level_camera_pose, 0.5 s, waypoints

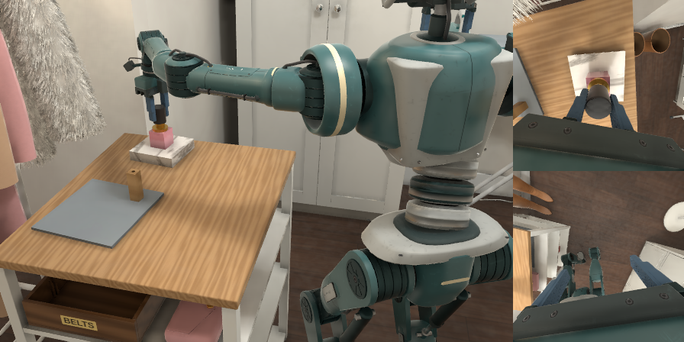R 498 348 1346, 0 100 0, 97 0 24, 110. L -284 572 1353, 0 100 0, 62 0 79, 38. Base. Camera 700, 0 49 87, 100 0 0
R624587586500600500597500524110 L429643588500600500562500579038 B500500500

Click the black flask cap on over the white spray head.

L429645588500600500570500571036
